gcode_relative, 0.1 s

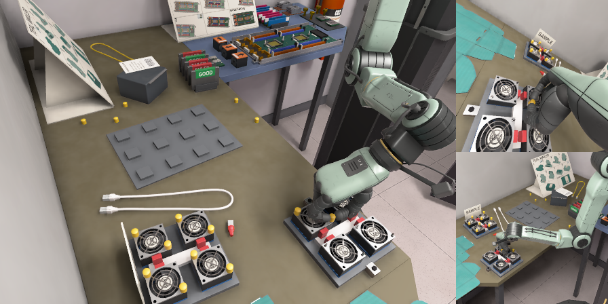R 460 244 49, 0 0 -100, 87 -50 0, 1, tips 22 41 128, 25 69 130, 8 54 76, -14 52 67. Base. Camera 889 398 594, -48 -55 -69, -79 61 5

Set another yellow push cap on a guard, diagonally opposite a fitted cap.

G91 G1 X0.0 Y0.0 Z0.0 A0.0 B0.0 C0.0 S0.0
M100 (thumb) -1.0 -2.0 0.0
M100 (index) 0.0 1.0 1.0
